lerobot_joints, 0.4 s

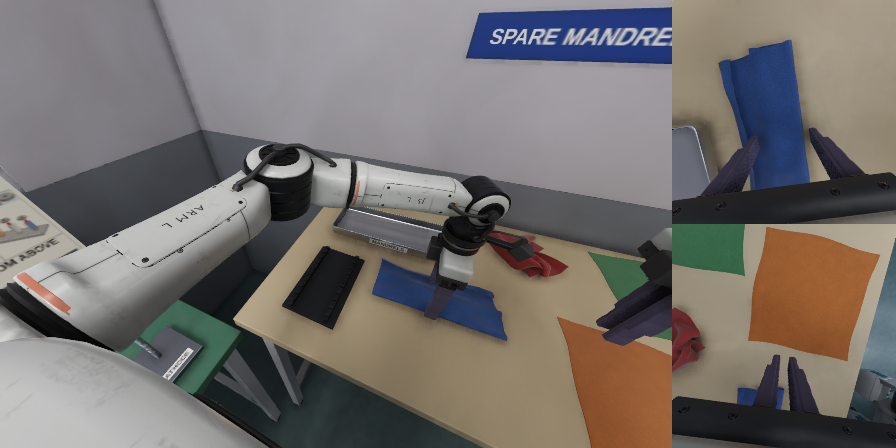R joints 115 51 -117 93 -74 82 -55, 493 -305 963, 0 0 -100, -100 -3 0, 14. L joints 91 -1 -100 65 -85 82 -23, 501 -44 878, 0 0 -100, -100 -3 0, 84. Torso joints 352. Base. Head 25 40. Camera 147 36 1331, 69 32 -64, 42 -91 0
{"right_j1.pos": 115.1, "right_j2.pos": 50.7, "right_j3.pos": -117.4, "right_j4.pos": 92.5, "right_j5.pos": -74.3, "right_j6.pos": 82.1, "right_j7.pos": -55.1, "right_grip.pos": 11, "left_j1.pos": 91.0, "left_j2.pos": -0.6, "left_j3.pos": -99.7, "left_j4.pos": 65.1, "left_j5.pos": -84.7, "left_j6.pos": 81.6, "left_j7.pos": -22.9, "left_grip.pos": 66, "t1.pos": 352.1, "forward.pos": 0.0, "left.pos": 0.0, "turn_left.pos": 0.0, "pan.pos": 25.0, "tilt.pos": 40.0}

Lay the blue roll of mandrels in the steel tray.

{"right_j1.pos": 115.1, "right_j2.pos": 50.6, "right_j3.pos": -117.4, "right_j4.pos": 92.4, "right_j5.pos": -74.3, "right_j6.pos": 82.2, "right_j7.pos": -55.0, "right_grip.pos": 11, "left_j1.pos": 89.7, "left_j2.pos": -0.7, "left_j3.pos": -100.4, "left_j4.pos": 64.8, "left_j5.pos": -85.5, "left_j6.pos": 80.3, "left_j7.pos": -23.1, "left_grip.pos": 66, "t1.pos": 352.1, "forward.pos": -0.2, "left.pos": 0.0, "turn_left.pos": 0.0, "pan.pos": 24.9, "tilt.pos": 40.0}
